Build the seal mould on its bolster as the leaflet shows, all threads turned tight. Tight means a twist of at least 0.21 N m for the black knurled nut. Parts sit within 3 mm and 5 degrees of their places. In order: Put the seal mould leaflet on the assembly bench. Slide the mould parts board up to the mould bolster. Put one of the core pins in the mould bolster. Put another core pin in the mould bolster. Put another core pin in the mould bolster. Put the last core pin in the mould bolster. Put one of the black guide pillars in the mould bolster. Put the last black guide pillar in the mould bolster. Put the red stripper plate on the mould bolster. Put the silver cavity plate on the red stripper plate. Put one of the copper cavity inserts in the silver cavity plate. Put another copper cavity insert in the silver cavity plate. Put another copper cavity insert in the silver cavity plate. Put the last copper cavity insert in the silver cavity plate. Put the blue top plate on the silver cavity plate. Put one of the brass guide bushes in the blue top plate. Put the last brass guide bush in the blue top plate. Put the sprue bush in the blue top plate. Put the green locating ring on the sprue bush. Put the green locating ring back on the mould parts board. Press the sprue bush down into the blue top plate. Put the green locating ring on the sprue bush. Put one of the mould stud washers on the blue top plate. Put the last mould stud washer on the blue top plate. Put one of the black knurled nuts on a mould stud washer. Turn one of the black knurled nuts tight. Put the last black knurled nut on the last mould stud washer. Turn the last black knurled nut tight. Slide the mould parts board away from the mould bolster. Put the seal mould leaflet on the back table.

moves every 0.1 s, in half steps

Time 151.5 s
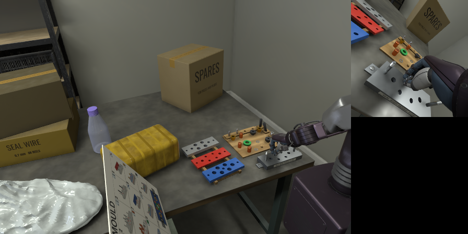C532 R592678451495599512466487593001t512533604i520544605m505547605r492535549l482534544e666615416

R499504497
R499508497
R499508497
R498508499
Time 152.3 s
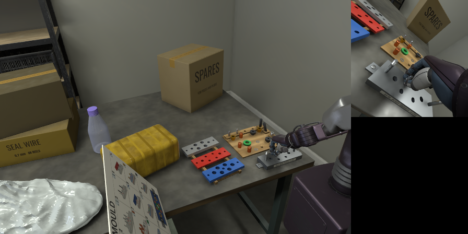C532 R592680451495599512466487593001t512533604i520544605m505548605r492535549l482534544e666616416

R498500499t501500500i500500501m500499500
Rt500498500i500502500m500502500
Rt500495500i500504499m500504500
Rt500494500i500507499m500506500r500500502l500500501
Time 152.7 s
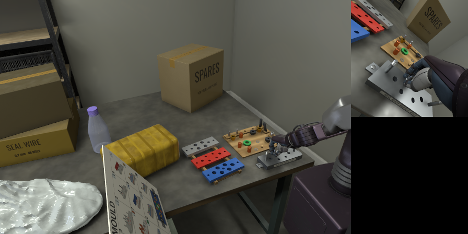C532 R592680451495599512466487593006t512531604i520548605m505551606r492535549l482534544e666616416

Rt501493500i500508499m500505499r500498503l500499503
Rt501493501i500504500m500501500r500498503
Rt501494501r500498503l500500503
R498494499t501495501r500500502
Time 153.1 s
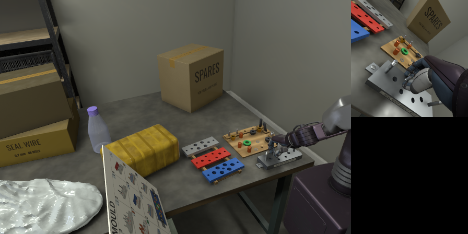C532 R592680451495599512466487593015t512526604i520553605m505553606r492533553l482534548e666616416

R498480499t501495501m501499500r500500502l500500501
R498468499t500499501r500501502l501499502e507478492
R498464499t500502500e505474491
R497472501496500499500t500503500l500500501e500476494
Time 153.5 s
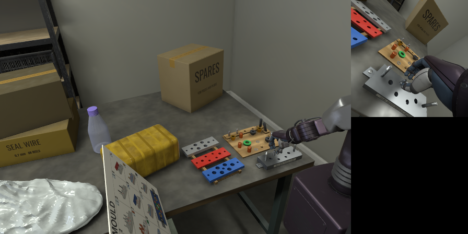C532 R592674452495599512466487593016t513524605i520553605m506553605r492534555l482533550e666613415

R496486507492500497500
R496496511489500494500
R494498513489498494500
R494498511489500494500
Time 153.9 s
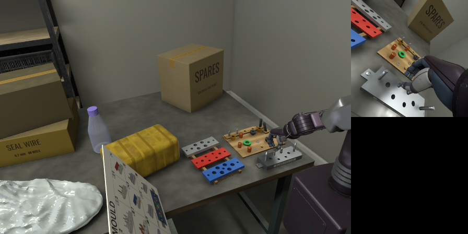C532 R592673453498600505466494594015t513525605i520553605m506553605r492534555l482533550e664609416

R495500509491500497500
R496502505492500497500
R497506503
R497508501
